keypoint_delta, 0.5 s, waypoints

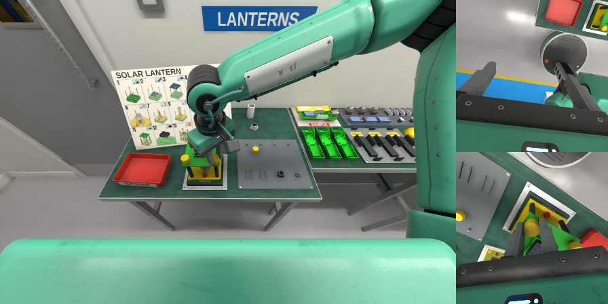R -37 361 261, 1 100 0, -75 1 -66, 23. L -465 -52 179, 0 100 0, 100 0 0, 110. Base. Head 0 52. Camera 513, 0 79 62, 100 0 0

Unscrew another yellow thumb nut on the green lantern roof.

R500500500459500491538499510 L501500500 B500500500
